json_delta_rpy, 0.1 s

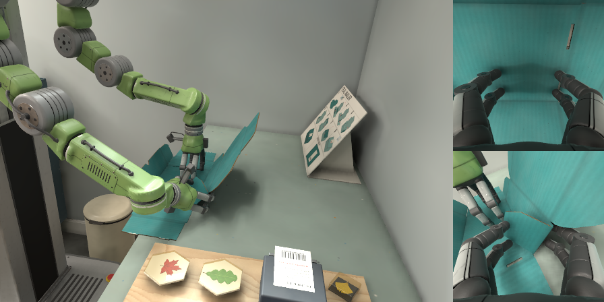R 552 -64 859, 27 84 -46, 90 -40 -20, 58, tips 19 -38 147, 18 36 146, -18 37 146, -18 -38 147. L 499 97 837, 1 0 -100, 2 100 0, 88, tips 18 51 146, 18 -53 146, -18 -51 147, -18 52 146. Base. Camera 727 -888 1381, -11 91 -41, 99 15 7

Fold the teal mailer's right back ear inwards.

{"right": {"position": {"x": -1.9, "y": 0.8, "z": -0.1}, "rotation": {"roll": 0.3, "pitch": -1.4, "yaw": 1.0}, "grip": 0.36, "thumb": {"thumb_x": 0.5, "thumb_y": 5.1, "thumb_z": 0.0}, "index": {"index_x": 0.0, "index_y": -5.0, "index_z": 0.0}, "middle": {"middle_x": 0.0, "middle_y": -5.0, "middle_z": 0.0}, "ring": {"ring_x": 0.0, "ring_y": 6.0, "ring_z": 0.0}}, "left": {"grip": 0.58, "index": {"index_x": 0.0, "index_y": 1.2, "index_z": 0.0}}}
